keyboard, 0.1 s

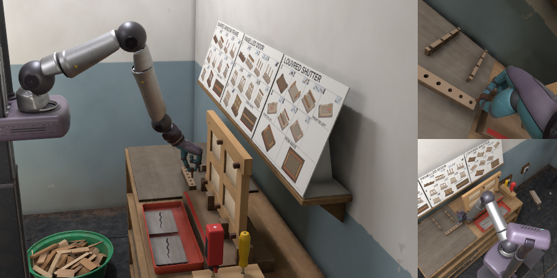R -45 782 1762, 4 100 1, 97 -4 24, 1, tips 15 36 124, 17 59 125, 6 44 66, -10 41 58, -21 40 52. Camera 1653, 1 35 94, 100 -3 0

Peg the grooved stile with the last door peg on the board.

> a2 r17 s9 i2 q1 l4 x1 middle 0 0 -1 ring 0 1 -2
